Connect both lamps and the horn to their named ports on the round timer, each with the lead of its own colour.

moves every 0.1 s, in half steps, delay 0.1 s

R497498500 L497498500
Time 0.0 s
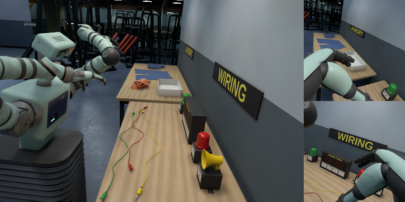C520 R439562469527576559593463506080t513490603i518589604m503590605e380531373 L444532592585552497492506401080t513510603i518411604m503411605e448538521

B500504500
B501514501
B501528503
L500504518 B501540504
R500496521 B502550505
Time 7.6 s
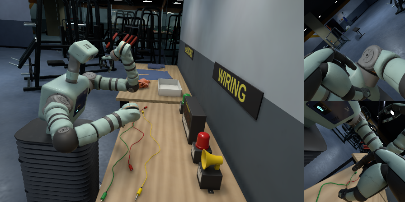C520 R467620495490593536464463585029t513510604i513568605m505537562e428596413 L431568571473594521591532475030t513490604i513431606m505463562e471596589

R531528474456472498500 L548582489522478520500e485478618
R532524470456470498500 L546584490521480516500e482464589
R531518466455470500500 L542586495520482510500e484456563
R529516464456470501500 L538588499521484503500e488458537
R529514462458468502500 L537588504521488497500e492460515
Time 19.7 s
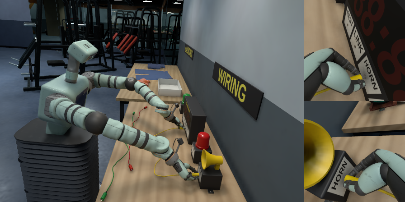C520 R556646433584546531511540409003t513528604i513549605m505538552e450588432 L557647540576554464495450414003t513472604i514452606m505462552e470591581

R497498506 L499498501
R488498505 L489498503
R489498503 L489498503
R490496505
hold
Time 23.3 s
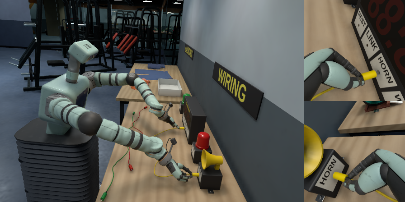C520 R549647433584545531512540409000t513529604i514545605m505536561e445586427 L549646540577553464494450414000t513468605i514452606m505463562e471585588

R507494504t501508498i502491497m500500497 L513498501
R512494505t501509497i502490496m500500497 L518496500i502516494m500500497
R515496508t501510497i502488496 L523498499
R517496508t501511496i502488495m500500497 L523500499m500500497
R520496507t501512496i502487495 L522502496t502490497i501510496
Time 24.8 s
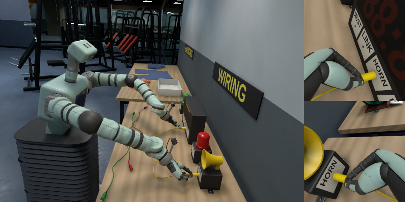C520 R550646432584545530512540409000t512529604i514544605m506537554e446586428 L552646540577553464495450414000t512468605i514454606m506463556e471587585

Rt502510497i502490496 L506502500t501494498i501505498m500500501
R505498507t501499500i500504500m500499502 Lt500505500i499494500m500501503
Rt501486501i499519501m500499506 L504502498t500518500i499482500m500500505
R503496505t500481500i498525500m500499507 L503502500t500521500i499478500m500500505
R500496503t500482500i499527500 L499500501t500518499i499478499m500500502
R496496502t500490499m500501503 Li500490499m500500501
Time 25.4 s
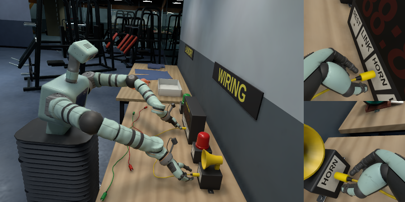C520 R550647433584545531512540409019t513516605i513561606m506536560e446585428 L552647540576553464494450414021t512484605i513437606m506463562e471587585

R485488502t500496500i500505500m500500502 L482484502i500497500
R475476501t500499500i500499500 L468470503
R462466503500502500500 L451458513501496501500
R447458509499504501500i500498500 L433452526504492501500
R436460515497510503500 L427458545509486502500
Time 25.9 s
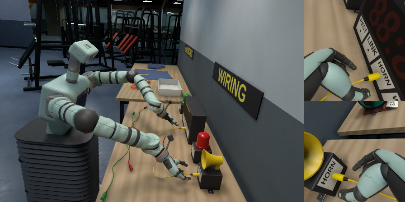C520 R544642433584545530511540409030t513510604i513569605m506536562e442582424 L544640542577554466496451413030t512490604i513431605m506463562e470580590

R429466522493518505500 L431474565512478505500
R427476531490526508500 L435486576513474506500
R427486537489532509500 L438492581516472506500
R426492541489534509500 L439496583517472508500
R424494542489534509500e531470541 L439498580517472508500e496488507
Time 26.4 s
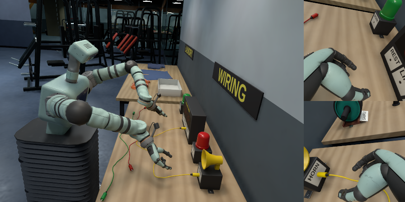C520 R524636440586551507488533406030t513510604i513569605m506536562e436573422 L526636561580559489516462409031t512490604i513431606m506463562e467566599

R426496541488534511500 L439498580516472506500
R426498541488536511500 L439500583514472505500
R426504541488536511500 L439504583516470506500
R427506539488536511500 L439508583516470506500
R426510538488536511500 L441510581516472506500
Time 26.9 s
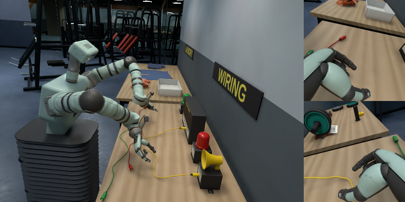C520 R504636450578557475456521413030t513510604i513569605m506536562e445566434 L510637585576562519541476412031t512491604i513431606m506463562e464560606

R427512539488536511500 L441512581516472506500
R428514538489536509500 L441516581516472506500
R428516538489536509500 L440518578516472506500
R431518538489534509500e533514562 L442518577516472506500
R437518535489532509500 L445518577517472505500
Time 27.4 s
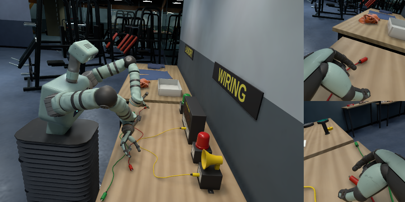C520 R484641460560559446429508430030t513510604i513569605m506536562e455567449 L494641608565561546563491423031t512491604i513431606m506463562e463560613

R448514528490526508500 L453514565514476505500
R464508519495518506500 L464508546510484504500
R478504510497512503500 L477504525506490503500
L489500509
hold
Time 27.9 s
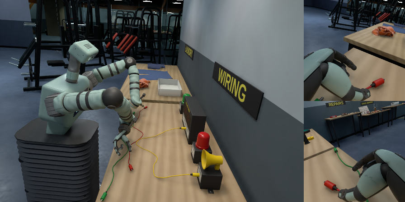C520 R473644465546558433417500444030t513510604i513569605m506536562e460571458 L485645622554558561575500433031t512491604i513431606m506463562e462563618

R497498500
hold
hold
R499498499
R500498497 L500496497
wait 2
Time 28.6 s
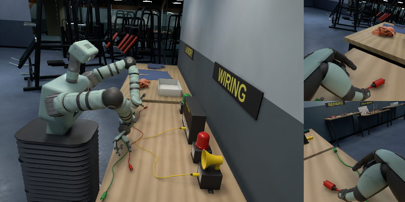C520 R474644465546558433417500444030t513510604i513569605m506536562e460571458 L485644621554558561575500434031t512491604i513431606m506463562e462564618

hold
R505504488t500505500i500495500 L506504511t500494501i500505500
R514512475 L514512523
R522520463501502501500i500495500 L522518536i500505500
R527524457t500504500i500495500 L528522541500502497500t500496500i500506500
R526528459t500504500i500495500 L528526538t500495500i500506500
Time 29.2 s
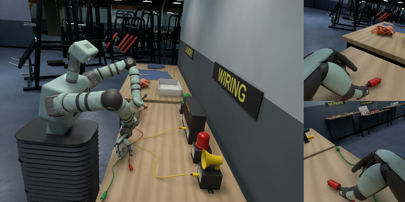C520 R477647460545559433417500445023t513514604i513564605m506536562e460573455 L488647626554558561575500434023t512485605i513436606m506463562e462566620

R519528466500500500500t500504500i500496500 L522526533t500495500i500506500
R513522477t500504500i500495500 L513522522t500495500i500506500
R506514487t500504500i500496500 L506514511t500495500i500506500
R503508494t500504500i500496500 L502506504500500500500t500494500i500506500
Rt500504500i500495500 Li500506500
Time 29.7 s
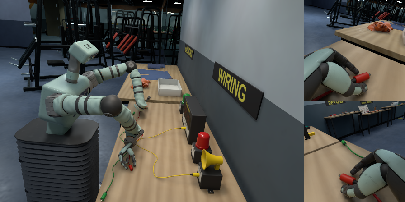C520 R482654452544559432416500445015t513519605i513557605m506536562e460578452 L494654634555557561574499433013t513479605i513444606m506463562e463571623

Rt499505500 Lt499494500i500507500
Rt499505500i500495500 Lt499494499i500507499
Rt499505500i500494500 Lt500494499i501508499
Rt499505500i500494500 Li501506498
Rt499505500i500493500 Lt500490497i502513496m500500499
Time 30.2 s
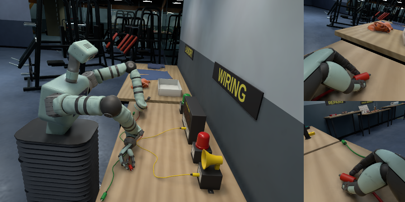C520 R482654451545559432417500445007t514525605i513553606m506536562e460578452 L494654634555557561574500433004t513473605i513449606m506463562e463572623

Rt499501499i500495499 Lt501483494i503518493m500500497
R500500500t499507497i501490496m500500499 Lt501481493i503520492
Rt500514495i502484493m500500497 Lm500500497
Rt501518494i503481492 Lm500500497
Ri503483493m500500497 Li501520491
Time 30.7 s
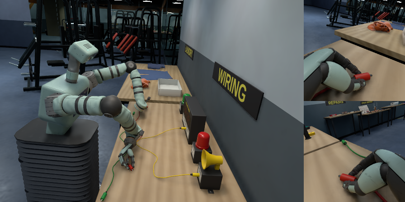C520 R482655451544559432416500445003t514527604i513549605m506536561e460578452 L494655634555557561574499433002t514472604i516451606m506463559e463572623

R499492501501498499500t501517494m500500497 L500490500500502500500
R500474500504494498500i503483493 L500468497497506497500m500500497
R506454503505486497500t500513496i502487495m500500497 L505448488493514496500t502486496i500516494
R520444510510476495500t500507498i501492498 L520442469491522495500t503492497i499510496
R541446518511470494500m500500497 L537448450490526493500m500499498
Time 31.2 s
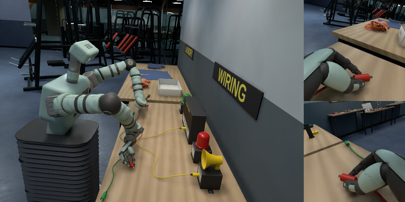C520 R484650452549560436420502440002t513528604i513549605m506536557e458573450 L495649633559558556570496429002t511472604i515451606m506463555e461566625

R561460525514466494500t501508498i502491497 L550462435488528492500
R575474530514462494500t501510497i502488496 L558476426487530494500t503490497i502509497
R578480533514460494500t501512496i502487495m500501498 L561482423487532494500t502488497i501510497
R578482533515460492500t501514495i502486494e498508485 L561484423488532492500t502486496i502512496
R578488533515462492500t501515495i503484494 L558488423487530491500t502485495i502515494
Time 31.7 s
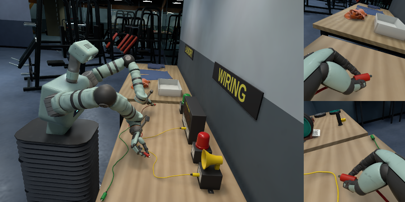C520 R502640460569563464444515418003t513528604i513549606m506537554e454565448 L510640614575559530548484414004t514473604i513451606m506462553e460560620

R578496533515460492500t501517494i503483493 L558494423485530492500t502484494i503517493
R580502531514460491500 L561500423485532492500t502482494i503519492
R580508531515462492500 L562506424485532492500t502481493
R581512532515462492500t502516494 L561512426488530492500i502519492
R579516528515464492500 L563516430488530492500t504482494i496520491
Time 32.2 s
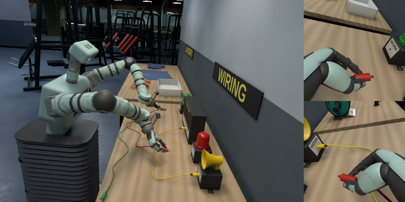C520 R525640469580560500478530407002t513528604i513549605m506538553e455571444 L527640591583556500520470407001t512471604i521452606m506462553e464564614

R576522520514468494500 L569520438487530494500t504484494i495518492
R566522513511474494500 L566522457487526494500
R547518507507482495500 L551520479491518495500
R527512503504490496500 L532514494496510496500
R510504501 L513506501
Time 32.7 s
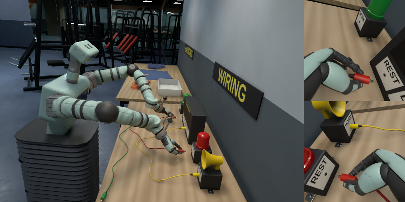C520 R545646475579555527504540408002t513528604i513549606m506538553e457582444 L545645575583550475497460408000t508470604i521454606m506462553e468575610

R500500500501498499500t501512496i502486495 Lt507487496i495513494
Rt501506498i502492497 Lt506493499i494507497
Li495508497
hold
Ri501492497
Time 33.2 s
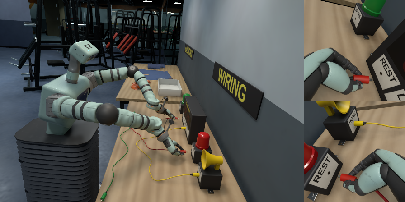C520 R546647475579553530507541409003t514527604i514550605m506538553e457584444 L547646575583549473495459409003t508472605i515452606m506462553e469577610

R497496500
L496498502
hold
hold
hold
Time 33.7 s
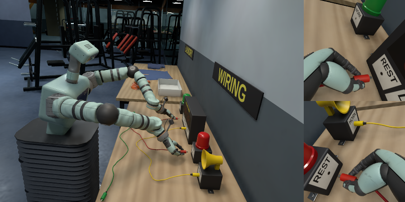C520 R546647475579553530507541409003t514527604i514550605m506538553e457584444 L547647575583549473495459409003t510473605i514452606m506462553e469577611

hold
hold
hold
R511496502499502501500 L513494501499494504500
R524496503499502504500 L527494500500488508500
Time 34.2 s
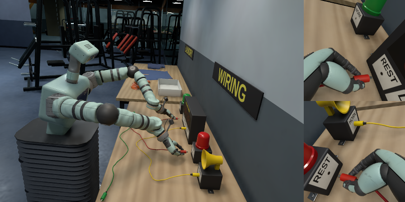C520 R546647475579553530507541409003t514527604i514550605m506538553e457584444 L547647575583549473495459409003t510473605i514452606m506462553e469577611

R526496501 L528496501500490506500
R518496500 L523496502500494503500
R510496501 L513494501
R506496500 L507494501
R506496500 L507496501
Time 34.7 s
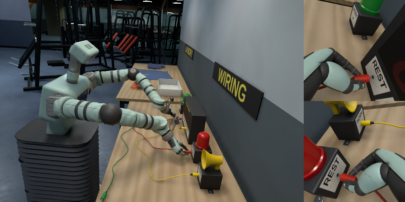C520 R553647475578555529505541409003t514527604i514550605m506538553e460585448 L554646575582554479503459409003t510473605i514452606m506462553e470580605

R506496500 L507498501t502489497
R504498501t501509498i501491498 Li502512496
Rt502510497i501490497 L503498500t503487496i502514495
R501498501t502512497i502488496 Lt503485495i502515494
Rt503513496i503486495 Lt504484495i503517493
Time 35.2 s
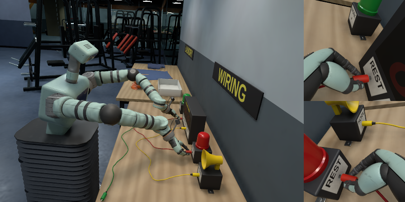C520 R554647475578555529505541409003t513528604i513550606m506538553e460586449 L555646575582553479503459409003t509472605i514452606m506462553e470581604

Rt503515495i503484494 Lt505483494i504519492
R504496501t503516494i503482493 L503498500t505481493i502521491
R507496504 L505498497i499520491
R509496505 L508498497t507481493
R512496505 L511496497t507482494
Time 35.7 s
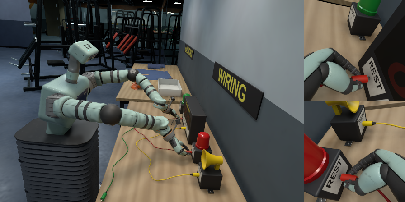C520 R554647475578555529505541409002t513529604i517550606m506537553e460586449 L556646575582553479503459409002t507471604i514452606m506462553e470581604

R513496506 L512498495
R517496508t506514495i499481491 L515498495
R517498508 L517500496
R517500508 L520500496
R517500505t506515495i503483493 L515500495t509483494
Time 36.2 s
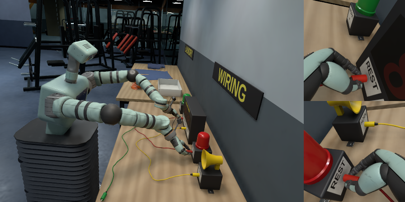C520 R556646475578555528504541409002t512529604i513550605m506537553e461587451 L557646575582554480504460409001t507471604i515451606m506462553e471583602

L511498497
R504496504 L507498498
R496498502 L500500500
R494498500 L496500502
R494498500 L496498502
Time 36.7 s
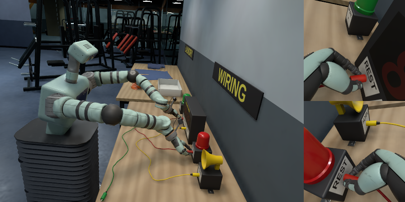C520 R557646475578555529505541409002t515529604i513550605m506537553e461588451 L558646575582554479504460409001t508471604i515452606m506462553e471583602

Lt509481494
Rt501513496i503485495
Rt500508497i502491497
Rt500506498i501493498
Ri500492497
R497494503t499507498
Lt510480493
Rt500509498i502490497
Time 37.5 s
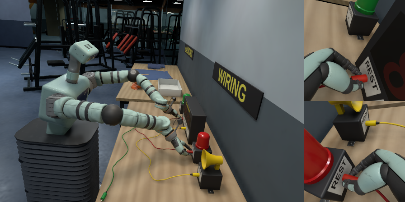C520 R556646475578555529505541409003t516528604i513550605m506537553e461587451 L557646575582553479503460409002t509472604i516452606m506462553e471582603

Rt500510497i502488496
Rt500512496i502486495
Rt500510497i502488496 Lt508484495i501517493
R496496502t500503499i501495499 Lt503494499i500506498
R493496502t500499500i500501500 L497496500t500501500i499500500
Rt500498500i500501500 L497496500t500501500i499499500
R493496502t500498500i500501500 L494498500t500502500i499499500
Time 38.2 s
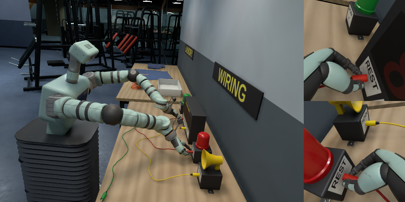C520 R556646476578555529505541409003t516528604i513551606m506537553e461587451 L557646575582553479503460409004t509473605i516451607m506462553e471582603

Rt500497500i500502500 Lt501502500i500498500
R493494499t500495500i500505499m500500501 L492494500t500505499i499495499m500500501
R479482500t499489500i500511499m500499504 L483484501t502509499i499488498m500501504
R462466498500502500500t498485500i500515499m500498506 L472474502t502513500i498485499m500500505
R439456491499510501500m500499506 L452462503501496501500t502513500i498485499m500500505
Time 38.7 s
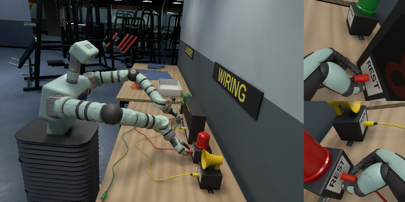C520 R554645476578555529505541409012t515522604i513557605m506537554e460585449 L556645575582553479503459409011t510478604i515445606m506462554e470580604

R420452482495518503500m499500505 L435456504503490503500t501508500i498491500m500500505
R412462469492528506500t499497500i500502500m499501504 L427462504504482504500t501504500i499496500
R411478458490538508500 L420472506507474507500m500501503
R414488452489544509500 L415482507508466510500
R412492451489546509500 L415490507509462511500
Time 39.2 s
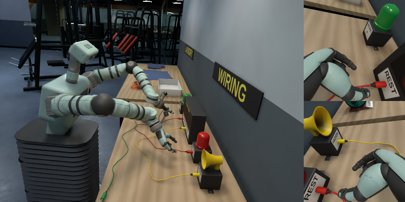C520 R533636469581558509485536408030t513510604i513569605m505537561e453572442 L538636577583556491515463408030t512490604i513431605m506463561e467567607

R412494451488548511500 L414494509512462511500
R414494449488548511500 L414496509512460511500
R414496449489548509500 L416500510512460511500
R414500449489548509500 L414502509512460511500
R414504449488548511500 L414506509510460509500
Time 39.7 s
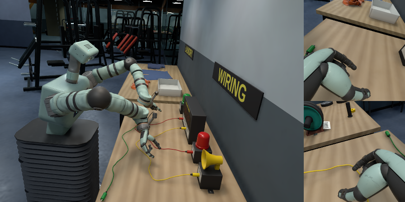C520 R509635454571564470444525421030t513510604i513569605m505537562e450565441 L515635581574562526550474417030t512490604i513431605m506464562e465561599

R414508449488548511500 L416508510510460509500
R415510448488548511500 L417510512512460511500
R415512448488548511500 L418512510512460511500
R417514449489548509500 L418516510509460511500
R417516449489548509500 L418518510509460511500
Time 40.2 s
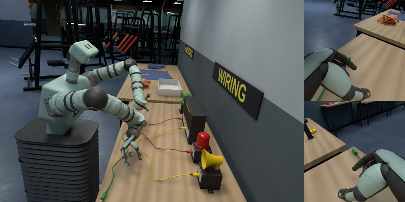C520 R484638439544564437414511451030t513510604i513569605m505537562e447565437 L492638585554563556578488439030t512490604i513431605m506464562e466563595

R418516448489546509500 L423518511510462509500
R422516452489544509500 L428516511510466509500
R439512464490534508500 L444512509507474507500
R459506474493522505500 L462508506504482504500
R477502487496514502500 L479504505502490504500e505520510
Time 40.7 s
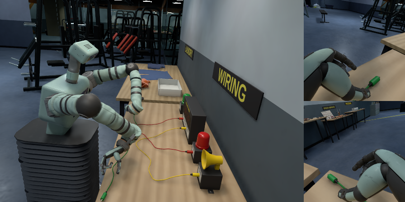C520 R463643426511559420401501487030t513510604i513569605m505537562e443569429 L472643588528560575594498466030t512490604i513431605m506464562e468570598

L492500503
L499498501500498500500
hold
L497498500
hold
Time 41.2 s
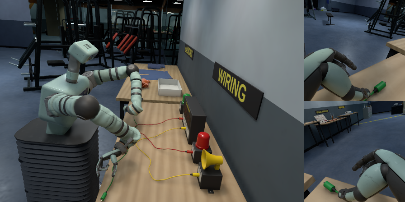C520 R460643424505558419400500494030t513510604i513569605m505537562e442570428 L469644588524560577596500470030t512490604i513431605m506464562e469572599

R499496501
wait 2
R499504489t500506500i500495500 L504504514t501494500i500505500
R501512474500498500500 L509514526500498500500
R502520459i500495500 L515522540500496500500i500505500
R503526449t500504500i500495500 L520528550499496499500t500496500i500505500
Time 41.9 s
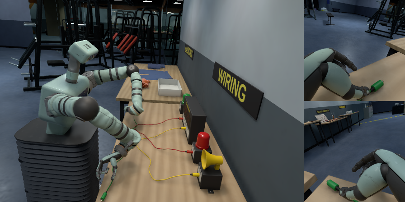C520 R461646419506558419400500493023t513514604i513565605m505537562e441571427 L471646592523560577596500471024t513486604i513435605m506464562e469573601

R503528452t500504500 L515530546t500496500i500505500
R501528460500498500500i499496500 L512528538501498499500t500496500i500505500
R500522473t499504500i499496500 L509524526t500496500i500505500
R499516486t500504500i500496500 L502518515t500496500i500505500
R497506495t499504500i500496500 L498508509t500496500i500505500
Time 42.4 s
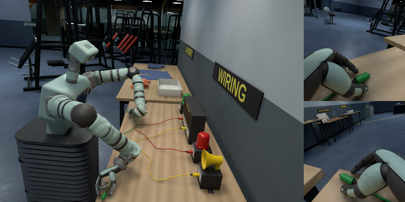C520 R461654408506558419400500492016t513519604i512560605m505537562e440576424 L475654602521559578596500474015t513481605i513442605m506464562e470578607

R497498500t499504500i500496500 Lt499496500i500505500
Rt499504500i500496500 L500500503t499495500i500505500
Rt499504500i500496500 Lt499495500i500505500
Rt499504500i500495500 Lt499495500i500506500
Rt499505500i500495500 Lt499495500i500507500
